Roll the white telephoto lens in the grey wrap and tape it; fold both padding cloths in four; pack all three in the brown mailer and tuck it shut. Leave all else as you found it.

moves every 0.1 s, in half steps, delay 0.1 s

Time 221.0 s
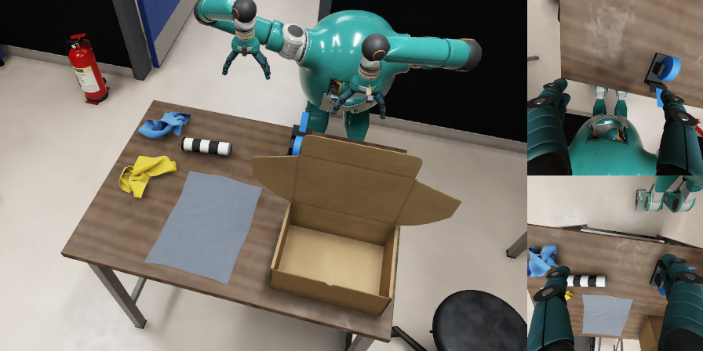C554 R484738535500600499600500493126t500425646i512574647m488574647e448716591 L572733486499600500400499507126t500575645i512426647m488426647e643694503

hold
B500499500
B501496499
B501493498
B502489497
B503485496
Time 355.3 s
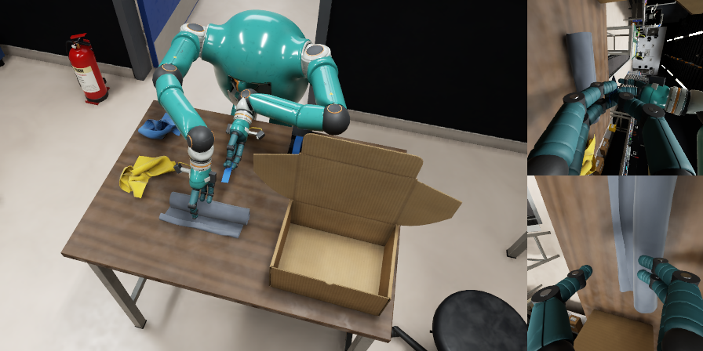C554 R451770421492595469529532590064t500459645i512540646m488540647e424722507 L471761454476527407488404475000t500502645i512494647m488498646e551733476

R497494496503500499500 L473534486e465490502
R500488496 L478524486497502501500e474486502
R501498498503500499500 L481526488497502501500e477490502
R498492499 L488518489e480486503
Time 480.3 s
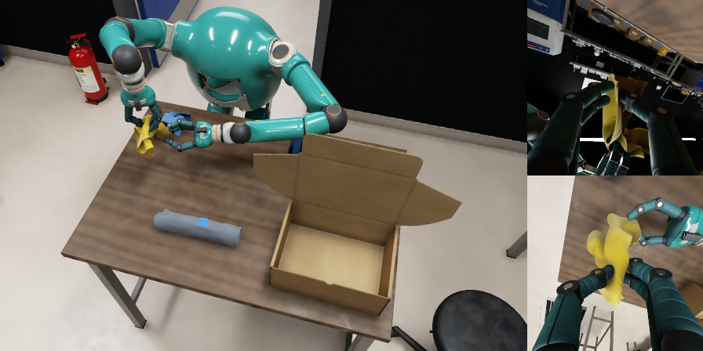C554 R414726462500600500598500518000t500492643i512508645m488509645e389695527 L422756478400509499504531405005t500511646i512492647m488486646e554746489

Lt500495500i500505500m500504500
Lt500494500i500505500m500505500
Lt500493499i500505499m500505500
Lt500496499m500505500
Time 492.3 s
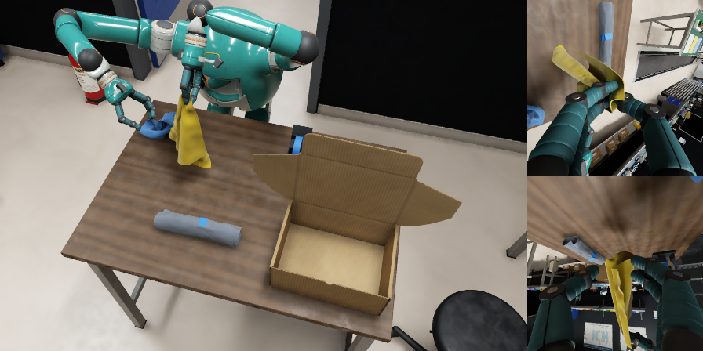C554 R402747488562566457555502583044t500469646i512530647m488530647e328719576 L444707470480576438483435426000t500500643i512496648m488494647e526688502

R510526512485502477500 L499488502492498498500
R511522510488500480500 L499490502494500499500
R510520507489500481500 L500492500495500497500
R511518505490502484500 L501492498495500497500
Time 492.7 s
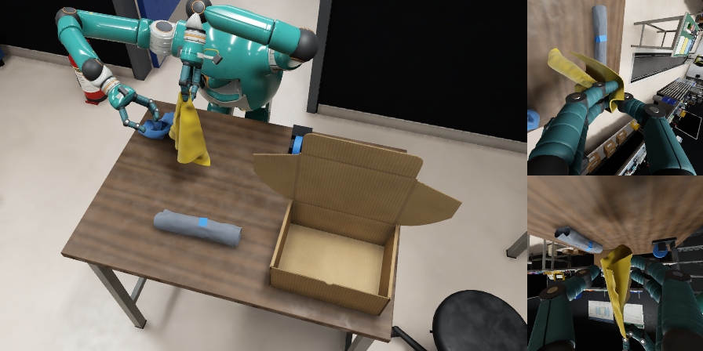C554 R405752490572549451556501583044t500469646i512530647m488530647e326722583 L444704470481573434483432429000t500500643i512496648m488494647e526687503

R506516505493502487500 L500494500
R504510505494500490500 L502496501496500500500
R504508502496500494500 L500498500
hold
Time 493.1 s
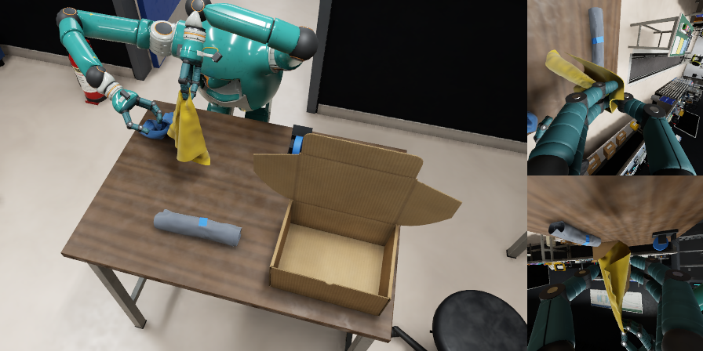C554 R406755491576539448557500582044t500469646i512530647m488530647e326724586 L445703470482571432482429431000t500500643i512496648m488494647e525686504

R502500501498500499500
hold
R500500500
hold
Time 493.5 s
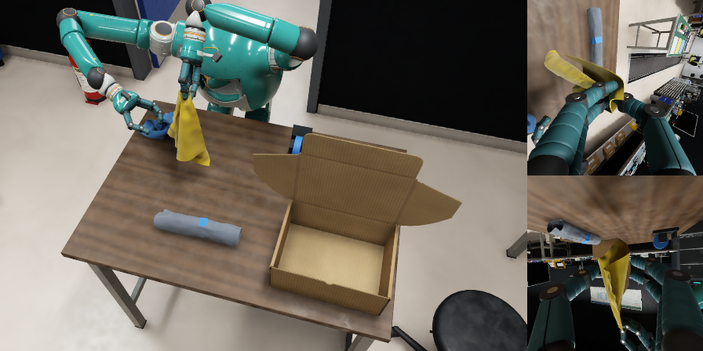C554 R407756491576537447557500582044t500469646i512530647m488530647e325725586 L444703470482570431482429432000t500500643i512496648m488494647e525686504

hold
hold
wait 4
R505492496
R512484490500502500500
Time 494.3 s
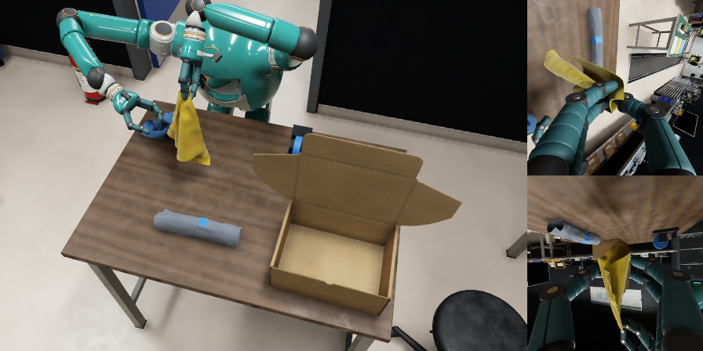C554 R407756491576537447557500582044t500469646i512530647m488530647e325725586 L444703470482571431482429432000t500500643i512496648m488494647e525686504

R520474483500504500500
R524468479500504500500
R525466477500504500500e508482471
R525466477500504500500
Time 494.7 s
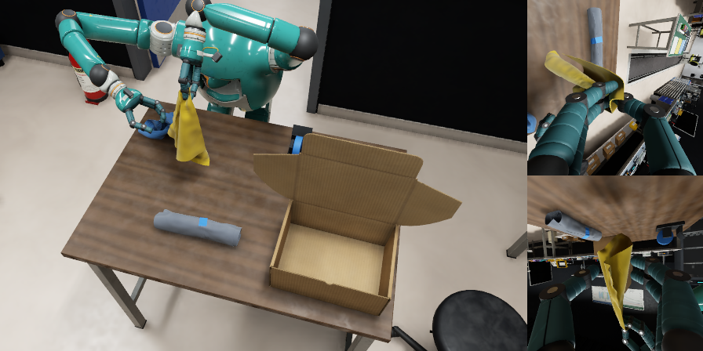C554 R411750487575537445559500581044t500469646i512530647m488530647e326724582 L444703470482571431482429432000t500500643i512496648m488494647e525686504

R525464477500506500500
R523468478
R519472481500504500500
R514480487
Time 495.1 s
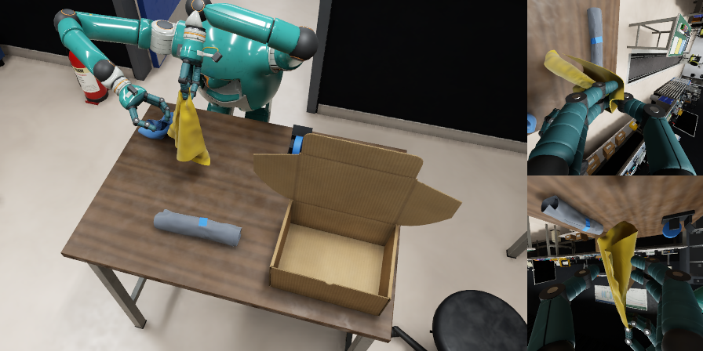C554 R416742482574537443561500579044t500469646i512530647m488530647e328719575 L444703470482571431482429432000t500500643i512496648m488494647e525686504

R508490493500502500500
hold
R500500500
hold
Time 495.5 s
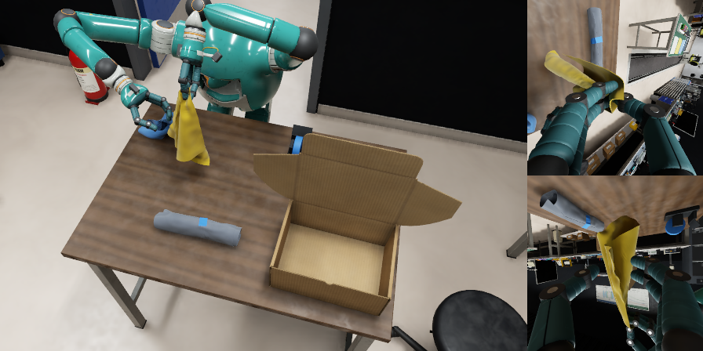C554 R418740481573537442562500578044t500469646i512530647m488530647e329718573 L444703470482571431482429432000t500500643i512496648m488494647e525686504

hold
R505502494499498502500t500501500i500499500m500499500
R513506489501496503500t500503500i500497500m500497500
R523510481503494504500t500506499i500496499m500495499
R529512474503494504500t500503500i500497500m500496500
R530512473503494504500t500505499i500496499m500495499
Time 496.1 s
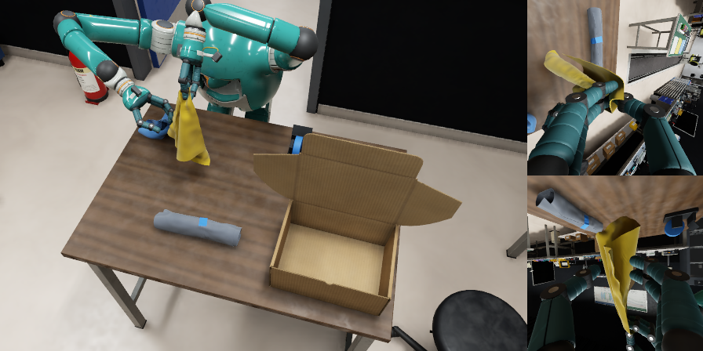C554 R420741478574539444560500580040t500471645i512528647m488528647e331717569 L444703470482571431482429432000t500500643i512496648m488494647e525686504

R529512474503492504500t500511497i500491498m500491498
R524510479t500503500i500498500m500498500
R517506484502496501500t500507498i500495499m500494499
R509502491t500495502i500503501m500504501
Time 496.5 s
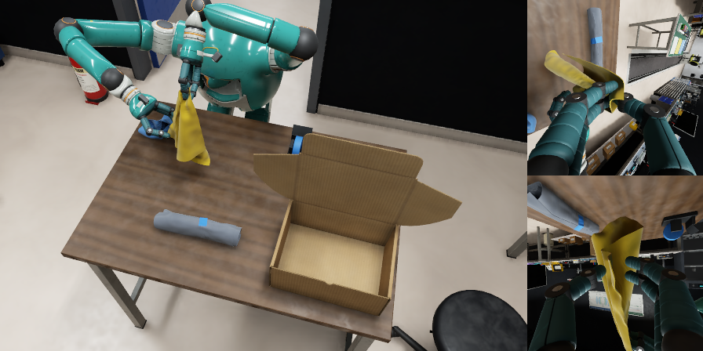C554 R427744473575541449556500583024t500480644i512521645m488521645e334717559 L444703470482571431482429432000t500500643i512496648m488494647e525686504

Ri500503501
hold
hold
hold
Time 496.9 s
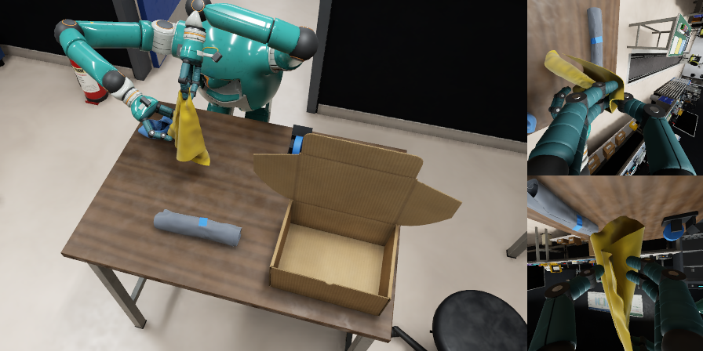C554 R428744472576542450555500583032t500475645i512524646m488524646e335717557 L444703470482571431482429432000t500500643i512496648m488494647e525686504

Rt500504500i500496500m500496500
Rt500505500i500495500
Rt500505500m500495500
Rt500505500i500495500m500496500
Rt500505500i500495500m500496500
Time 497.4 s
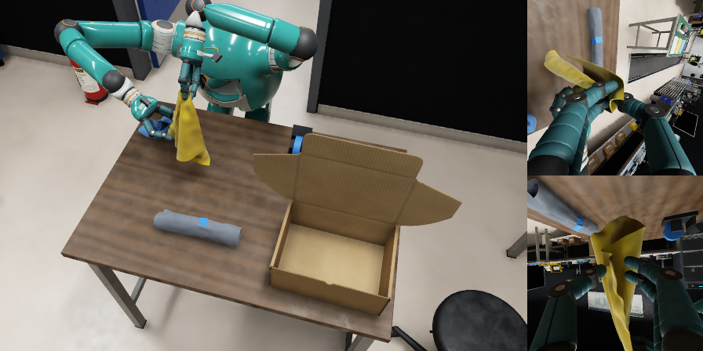C554 R428744472576542450555500583023t500480646i512520646m488520646e335717557 L444703470482571431482429432000t500500643i512496648m488494647e525686504

Rt500505500i500495500m500496500
Rt500505500i500495500m500496500
Rt500505500i500495500m500496500
Rt500505500i500495500m500496500
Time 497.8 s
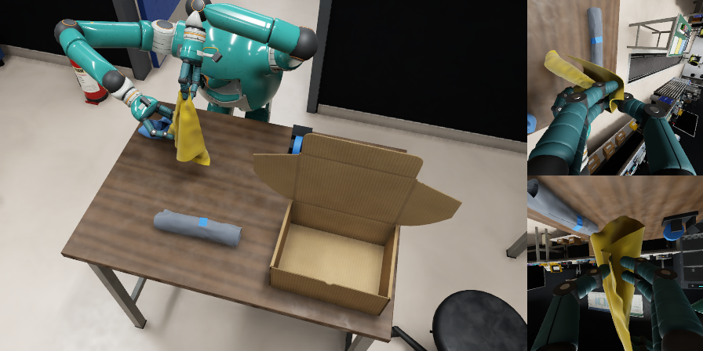C554 R428744472576542450555500583013t500486646i512514647m488516646e335717557 L444703470482571431482429432000t500500643i512496648m488494647e525686504

Rt500505500i500495500m500496500
Rt500505500i500495500m500495500
Rt500505500i500495500m500495500
Rt500505500i500495500m500495500
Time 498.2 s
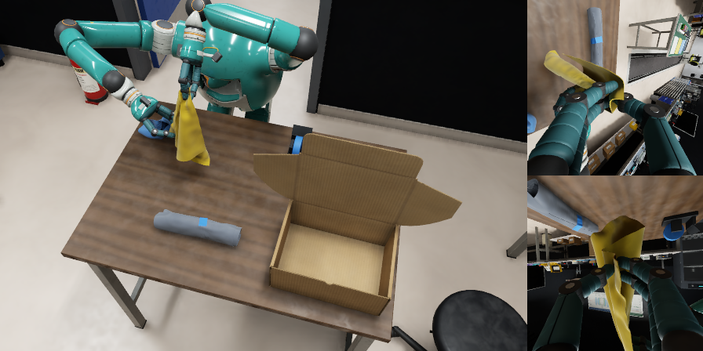C554 R428744472576542450555500583002t500491646i512509647m488511646e335717557 L444703470482571431482429432000t500500643i512496648m488494647e525686504

Rt500505500i500495500m500495500
Rt500506500i500494500m500495500
Ri500493499m500494500
Rt500502498m500493499
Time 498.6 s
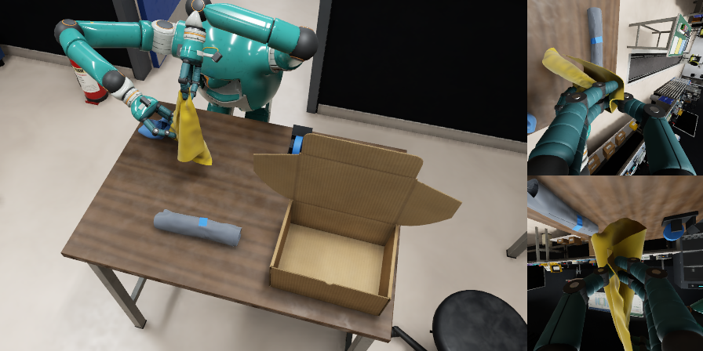C554 R428744472576542450555500583000t500493647i512507648m488508647e335717557 L444703470482571431482429432000t500500643i512496648m488494647e525686504

Rt500502498i500496498m500492499
Rt500515493i500488494m500490495
Rt500525487i500482490m500485491
Rt500532481i500476487m500479487
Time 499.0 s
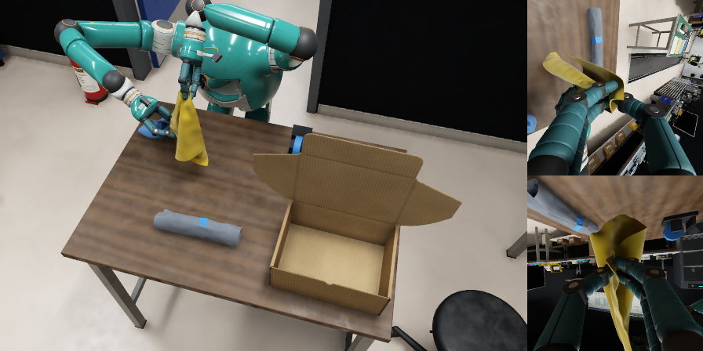C554 R428744472576542450555500583000t500493647i512505648m488505648e335717557 L444703470482571431482429432000t500500643i512496648m488494647e525686504

Rm500479488
Rt500528482
hold
hold
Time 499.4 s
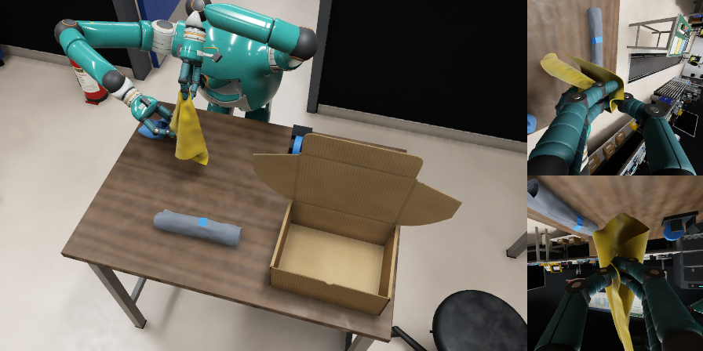C554 R428744472576542450555500583000t500497646i512505647m488505647e335717557 L444703470482571431482429432000t500500643i512496648m488494647e525686504

hold
Rt500526483
hold
hold
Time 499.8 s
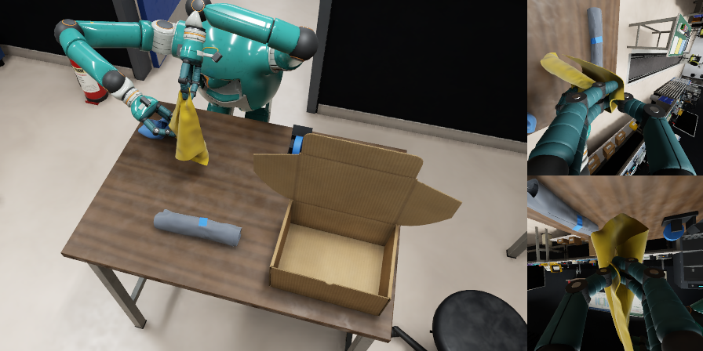C554 R428744472576542450555500583000t500498645i512504647m488504647e335717557 L444703470482571431482429432000t500500643i512496648m488494647e525686504

hold
hold
hold
hold
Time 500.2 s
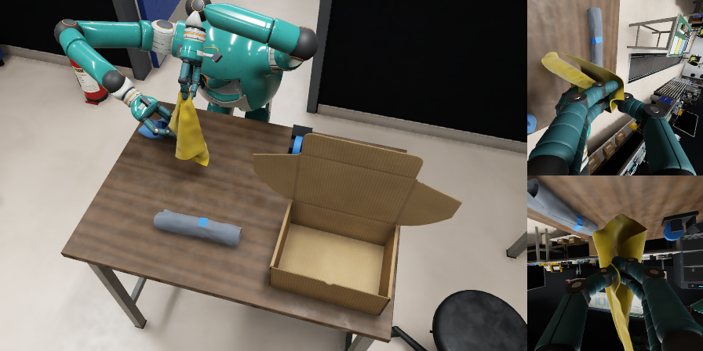C554 R428744472576542450555500583000t500498645i512504647m488505647e335717557 L444703470482571431482429432000t500500643i512496648m488494647e525686504

Ri500478488
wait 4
R495498502501500503500 L499502502503500499500
R488498505504498506500 L496506503
R480494508505498507500 L492508503504500500500
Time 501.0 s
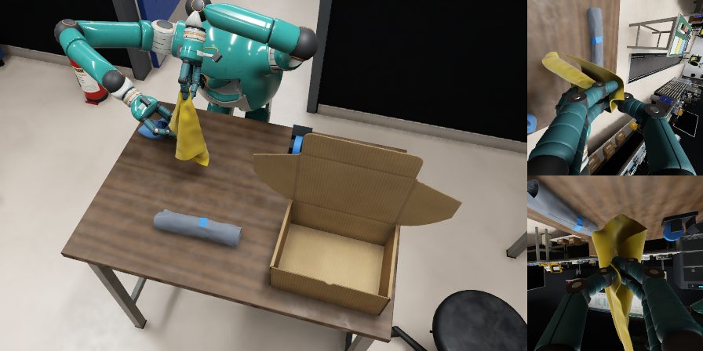C554 R428744472576542450555500583000t500498645i512504647m488505647e335717558 L444703470482571432482429432000t500500643i512496648m488494647e525686504

R475492510506498510500 L489512503504500500500
R469492511507498513500 L488516505507500499500
R464490513510498516500 L485518508509500500500
R456488516511496517500 L482520509511500501500
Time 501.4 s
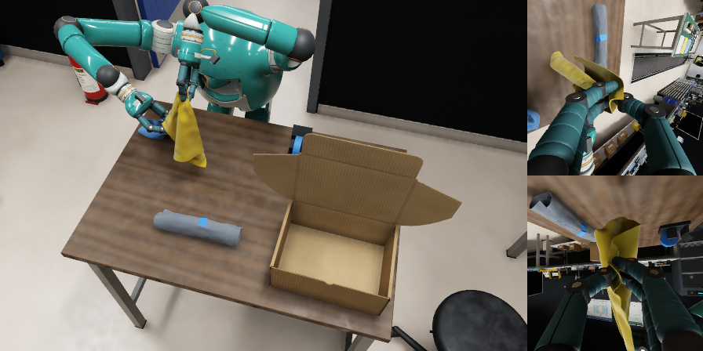C554 R422743474573550453554500584000t500498645i512504647m488505647e334716560 L442706471482574435482432428000t500500643i512496648m488494647e523687503

R452486518512496520500 L479524510511500501500
R450486519514496521500 L477526510513500500500
R451486520513496523500 L475524510513502500500
R451486520513496523500 L475522510513502500500
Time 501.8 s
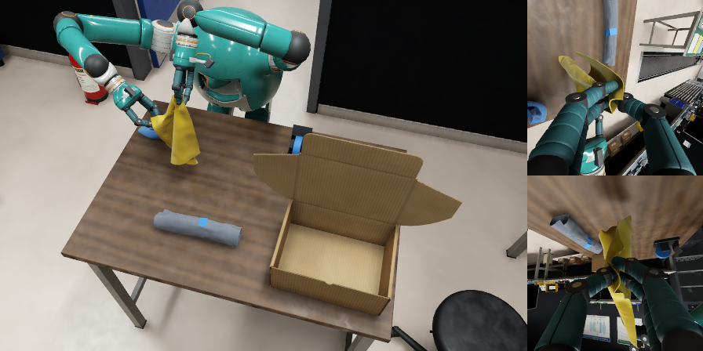C554 R412741478566564460552500585000t500498645i512503647m488505647e334714564 L438711473482579442483439423000t500500643i512496648m488494647e519688501

R451486520513496523500 L476524512513500502500
R450486519511496522500 L477524510513500502500
R451488517509496522500e505482507 L474522511513502500500
R452486518503496524500 L474522511513502500500
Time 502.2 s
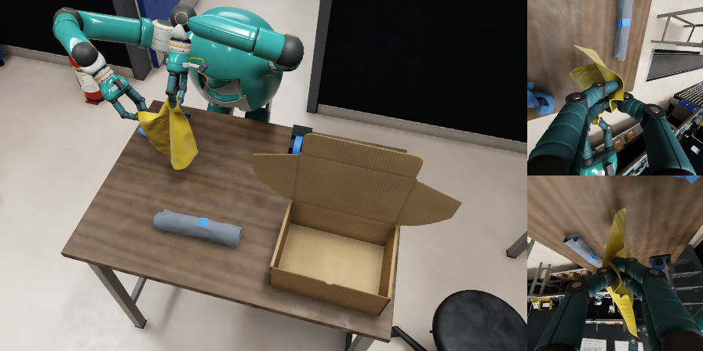C554 R401738483555577468549501587000t500498645i512503646m488505647e334711565 L433716475481584449483446417000t500500643i512496648m488494647e515690500

R451486520499494524500 L474522511513502500500
R451488520499492524500 L474522511513502500500
R452488518499492524500 L471520512513502502500
R454488519498494526500 L469520511514500503500
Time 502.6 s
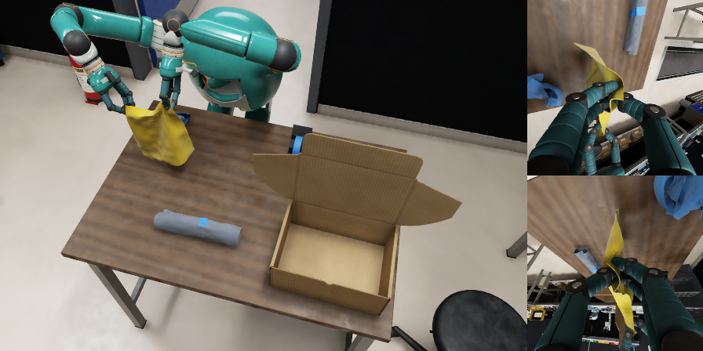C554 R390736487542586470545509589000t500498645i512502646m488505647e334709568 L427721478480589459481455413000t500500643i512496648m488494647e509692498

R453488521498494526500 L469522511515502501500
R451488520499494524500 L470522514513502500500
R452486518499494524500 L470520514513502502500
R458488517500494522500 L471516512513502502500e477506502
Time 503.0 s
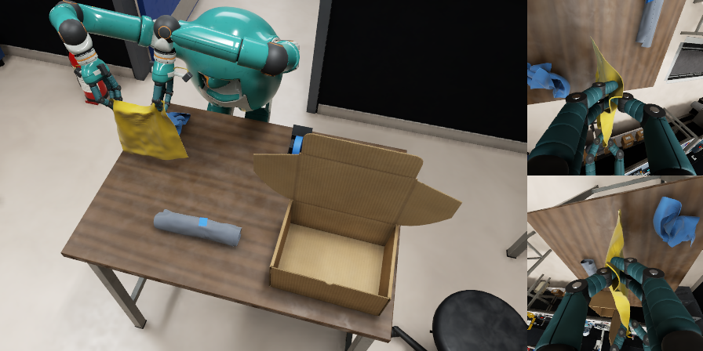C554 R379733491527592471538518591000t500498645i512502646m488505647e334708571 L420725481479592468481464409000t500500643i512496648m488495647e504695497

R465490516499494520500 L477516510511502501500
R471492512499496515500 L480512508509500500500
R475494510500496513500 L483510507509500500500
R480496508501498512500 L487508504
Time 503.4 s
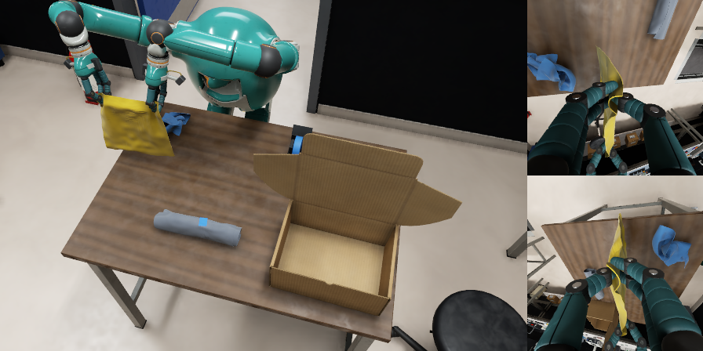C554 R371731495515594470532524592000t500498645i512502646m488505647e334707573 L415729483478595476480472406000t500500643i512496648m488495647e499696497

R487498504500498509500e501492507 L491506504504500502500
R494498504 L496502503502500501500
L499500502
R500502500
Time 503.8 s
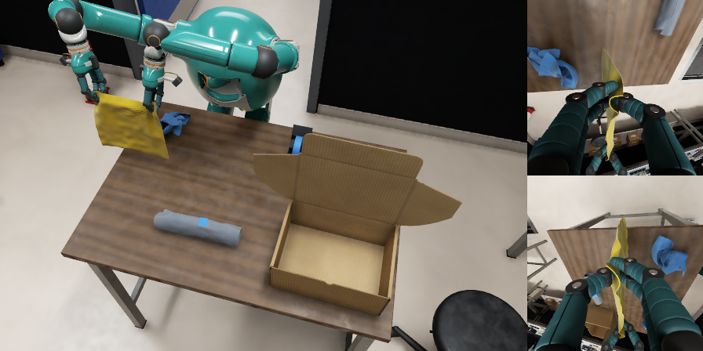C554 R368730496510595471529526592000t500498645i512501646m488505647e334706574 L412730484477595479480474405000t500500643i512496648m488495647e497697497

hold
hold
hold
hold
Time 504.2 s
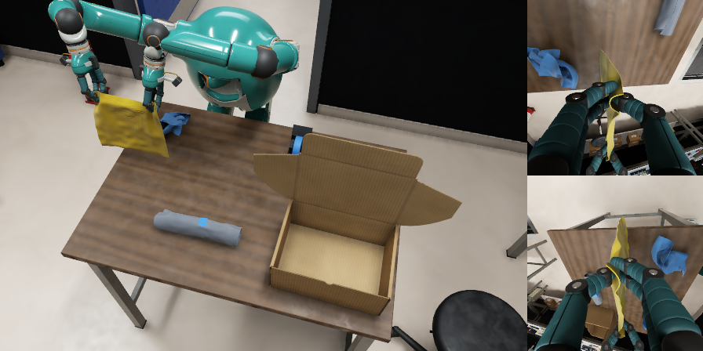C554 R368730496510595471529525592000t500498645i512501646m488505647e334706574 L412730484477595479480474405000t500500643i512496648m488495647e497697497

hold
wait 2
R501504498 L502504496502500501500
R505510496503500499500 L503510495
R506516492 L506516492504502500500
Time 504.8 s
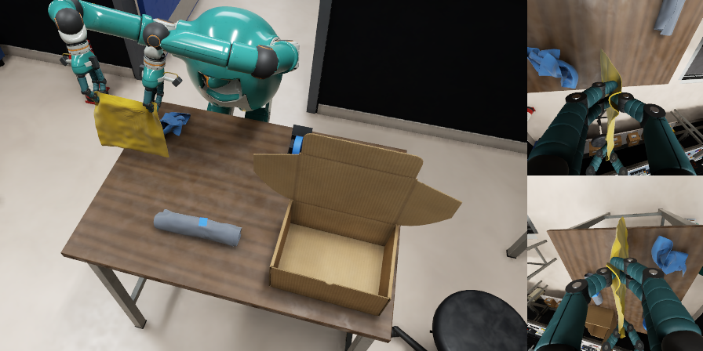C554 R368731496510595471529525592000t500498645i512501646m488505647e334706574 L413730484477595479480475405000t500500643i512496648m488495647e497697497

R506520488504500500500 L508522488506502501500
R504526484505498498500 L506526485507502504500
R503530481505498498500 L503530481507500504500
R499534475505498498500 L499534475506500501500
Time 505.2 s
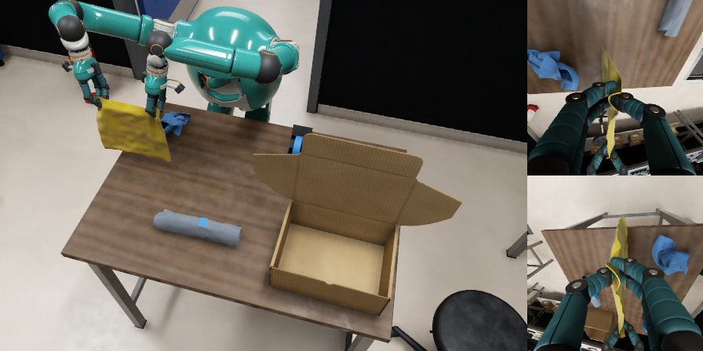C554 R369734494511596473529523593000t500498645i512501646m488505647e334707571 L414734482476596483480478405000t500500643i512496648m488495647e500700494

R495536470 L495536470
R492538467503500499500 L492538467503502499500
R491536466 L491538466
R489536465503500499500 L490536463503500499500
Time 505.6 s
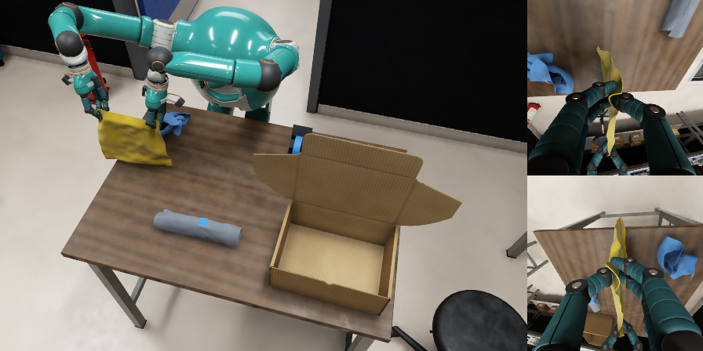C554 R368742488512596477528519594000t500498645i512501646m488505647e335708567 L413741477475596486479481404000t500500643i512496648m488495647e499706491

R490534463 L489534465503500499500
R490534463 L490534463
R490532463499500502500 L490534463497500501500
R490532463 L490532463
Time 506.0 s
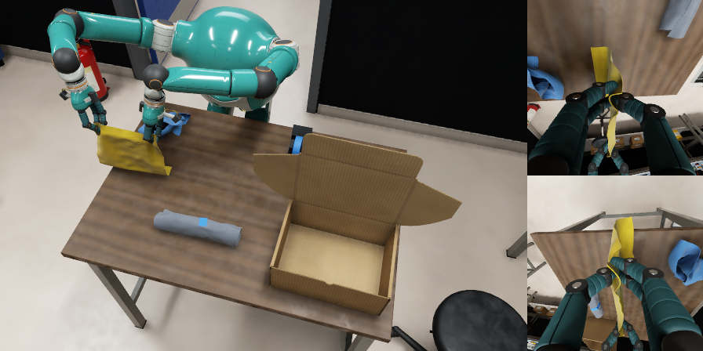C554 R366749480513597478528517594000t500498645i512502646m488505647e336710561 L411749469476596488479483404000t500500643i512496648m488495647e496711490

R490534463497500501500e508504480 L490532463497500501500
R490532463495502502500 L491532461497498501500
R492530462 L490530463496498500500
R491530461496500500500 L490530463495500502500
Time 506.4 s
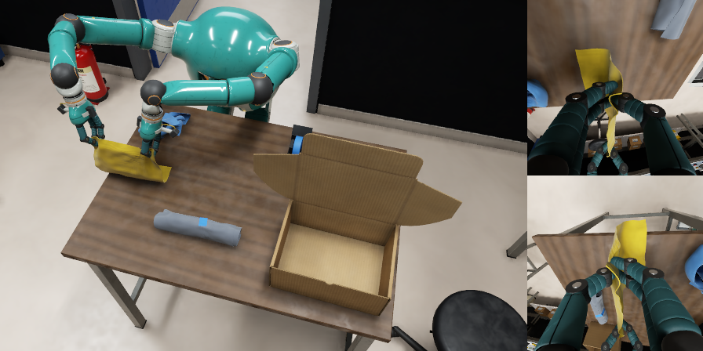C554 R364757471512597477528519594000t500498645i512502646m488505647e338712556 L409757459475596486479481404000t500500643i512496648m488495647e493715489

R489530461495500502500 L491530461495500502500
R489530461495502502500 L489530461495498502500
R491530461495502502500 L489530461495498502500
R491528461493502501500 L489530461495498502500
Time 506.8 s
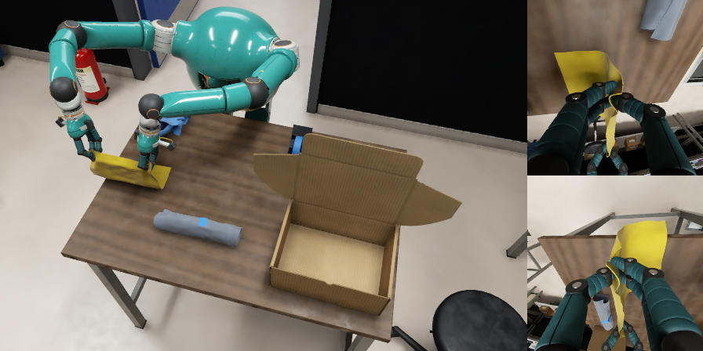C554 R362764463511596474528522593000t500498645i512502646m488505647e340715550 L406763451475595483480477405000t500500643i512496648m488495647e490720489

R490526459492500503500 L489526461494500504500
R488526458492502503500 L489526461492500503500
R490524459492502503500 L490524459490498502500
R490520463490502502500 L488520462492498503500
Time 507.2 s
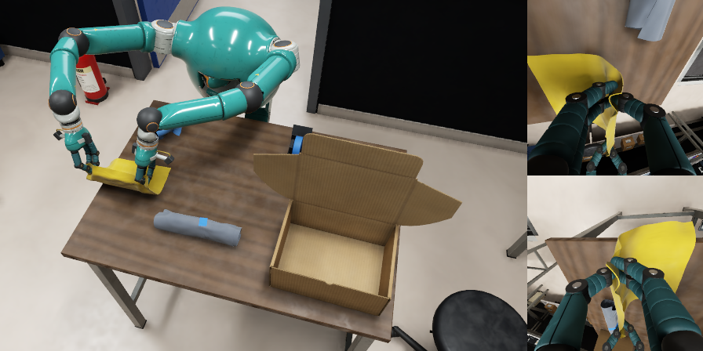C554 R359770454509595469529527592000t500498645i512502646m488505647e342718545 L404769442473594478481473406000t500500643i512496648m488495647e486724489

R492516467490502502500 L491516466492498503500
R492512471 L492514471493498501500
R494510477495500502500 L494510477495498502500
R496508482495500502500 L495506484495500502500
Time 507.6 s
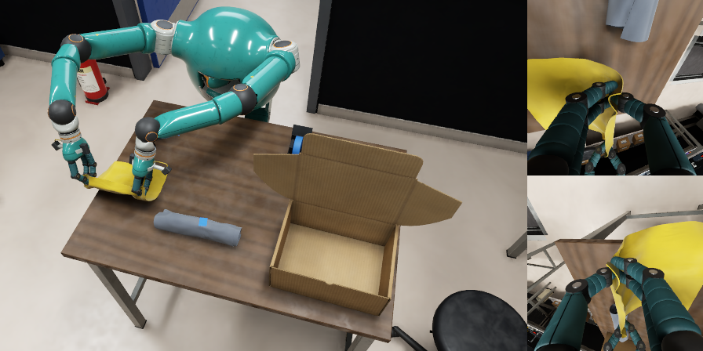C554 R358773447508593464530532590000t500498645i512502647m488505647e344721541 L402773435473592473483468407000t500500643i512496648m488495647e481728491

R497506489 L497504487
R498502495
L499500497
hold
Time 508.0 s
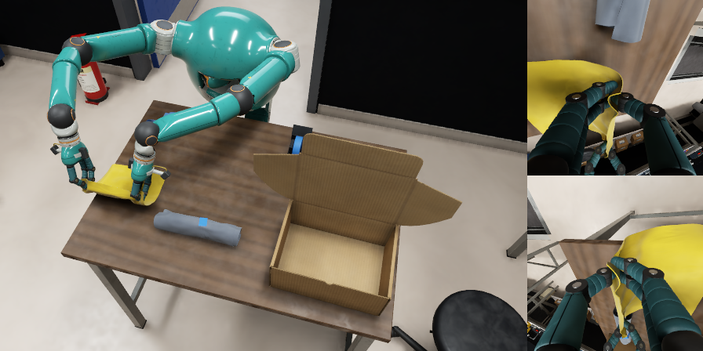C554 R357775443507592462529535589000t500499645i512502647m488505647e345722540 L402774432472591470483465408000t500500643i512496648m488495647e479729491

R500500500
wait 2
L500500500
hold
R501498503499500502500 L501500503
R501496507 L501498507498498499500
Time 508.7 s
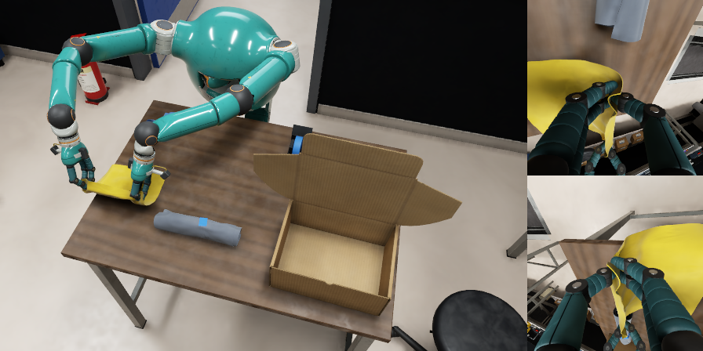C554 R357775443507592462529535589000t500499645i512502647m488505647e345722540 L401774432472591470483465408000t500500643i512496648m488495647e479729491

R501494512497502501500 L501494512496498498500
R502494514496502503500 L502492517496500495500
R502492521495500504500e488482523 L506492523494500495500
R505490525495500504500 L506492528494500495500
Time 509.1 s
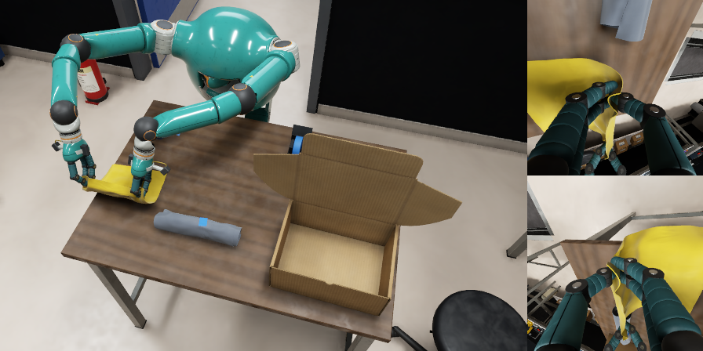C554 R357774446505591460529537588000t500499645i512502647m488505647e343721542 L402773435474591468483463409000t500500643i512496648m488495647e481727491

R504492531495502504500 L508492533493498496500
R505498539493502505500 L507496539490498497500
R505500543491502504500 L509500543489498499500
R508500545490500502500 L510502546490498502500
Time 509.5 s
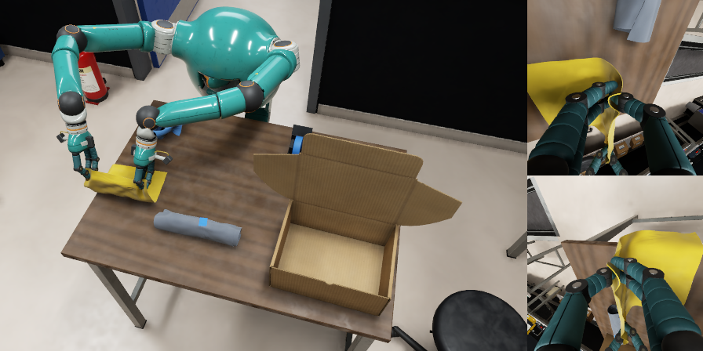C554 R358772453501589455529543586000t500499645i512502646m488505647e339718550 L403772442477589461483457411000t500500643i512496648m488495647e487723489

R508502545490500502500 L510502546492500503500
R508504545489502503500 L509504543492500503500
R508510542489502503500 L508508540489498503500e518480500
R505518539489502503500 L507516539487498503500
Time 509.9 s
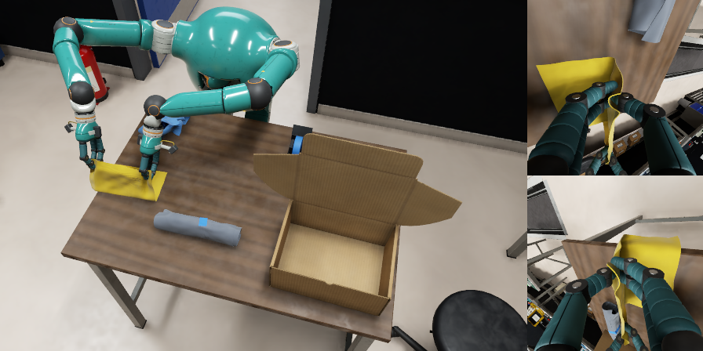C554 R360773463499585448528550582000t500499645i512502647m488505647e333717561 L405773452476586455485450414000t500500643i512496648m488495647e493719488

R503524538487502503500 L508522538487498503500
R503530538487502503500 L506532537489498503500
R507532535487502503500 L505532534489498503500
R507534530490502502500 L507534530490498502500
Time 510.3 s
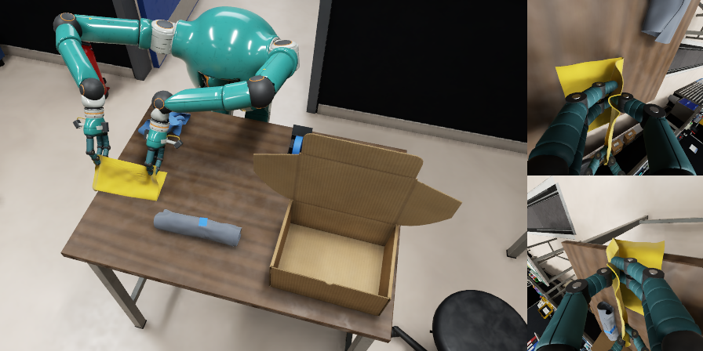C554 R361778471496580440528558576000t500499645i512502647m488506647e329719570 L407778460474580446488442419000t500500643i512496648m488495647e495717488

R506532528490502502500 L506532528490500502500
R505530525492500503500 L505530525490500502500
R503526520495500502500 L505526521493498501500
R503524515495502502500 L503522515495498502500
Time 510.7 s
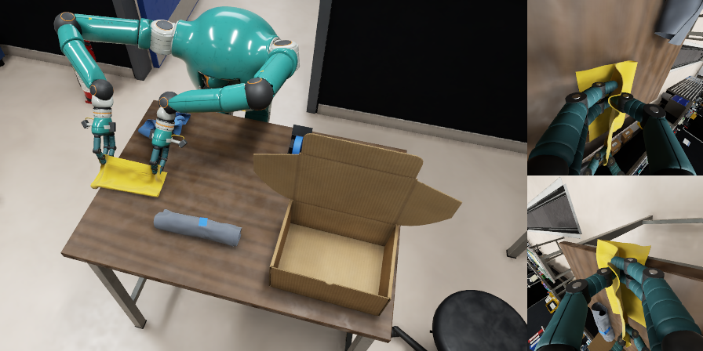C554 R362785476495576435528564572000t500499645i512502647m488506647e327722575 L408784465473576440489436424000t500500643i512496648m488495647e494719487

R503518511495502502500 L503518511
R503514508 L504514506497500501500e495500502
R500508504498500499500 L502510505
R499504502
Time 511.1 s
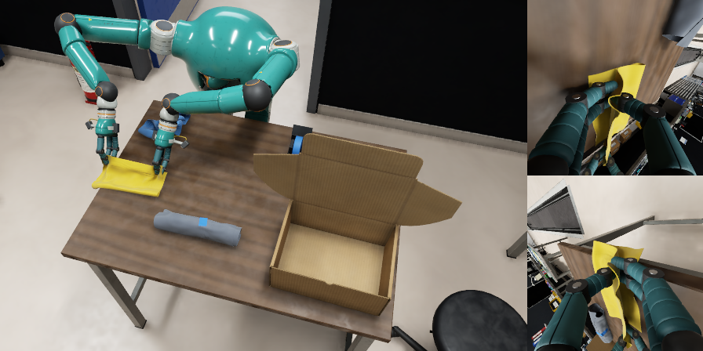C554 R363788478493574433528566570000t500499645i512502647m488506647e327723577 L408788467473574439490434425000t500500643i512496648m488495647e493720487

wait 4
Rt500521486i500483490m500482489 Lt500483489i500520488m500518490
Rt500506495i500496496m500494495 Lt500498496i500507494m500505495
Rt500488500i500511500m500508499 Lt500514502i500491498m500491499
Rt500481501i500516500m500513499 Lt500520503i500485499m500486500
